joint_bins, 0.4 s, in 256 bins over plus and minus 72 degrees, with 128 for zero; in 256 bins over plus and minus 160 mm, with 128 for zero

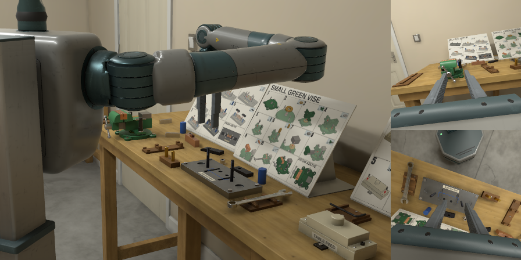R joints 97 51 -87 118 -82 95 -83, 524 -257 188, 0 0 -100, 50 87 0, 52. L joints 10 47 -16 98 -51 23 -81, 681 305 80, 77 -64 0, -64 -77 1, 51. Torso joints 710. Base. Camera -818 -704 535, 91 33 -26, 35 -94 2

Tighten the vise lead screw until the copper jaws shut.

done
